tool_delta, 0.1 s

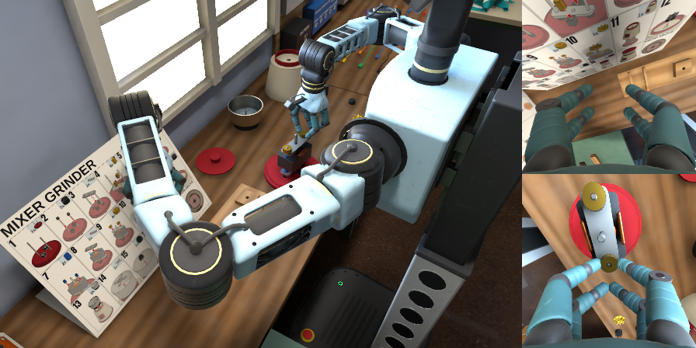R 130 680 862, -1 100 0, -63 -1 77, 18, tips 18 -17 130, 19 18 131, -19 7 127, -19 -7 127. L -217 614 545, 1 100 0, 76 0 65, 43, tips 19 30 131, 19 -30 131, -19 -29 131, -19 30 131. Base. Camera 815, 0 70 71, 100 0 0

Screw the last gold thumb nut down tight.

R503488499500499578485t500507498i500487496m500498499r500502499 L500500500500500500501t500500500i500500500m500501500r500500500 B500500500
